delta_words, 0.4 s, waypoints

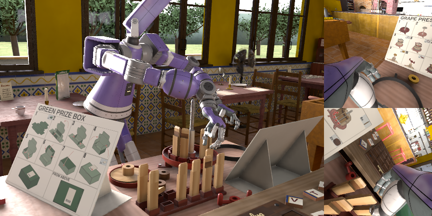R 195 406 1197, -33 91 -24, 60 0 -80, 30, tips 15 24 124, 24 69 125, 6 69 125, -10 40 66. L 377 483 1727, -5 82 -57, -100 0 9, 68, tips 15 -5 125, 24 -88 125, 6 -88 125, -10 -41 65. Base. Camera 616, 1 22 98, 100 -3 0

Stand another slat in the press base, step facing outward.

R left 7 down 4 near 29 tipnear 6 cw 2 tipleft 8 open 1t501500500i499500500m500500500r500499500 L right 0 open 1t500500500i500500500m500499500r500500500 B500500500
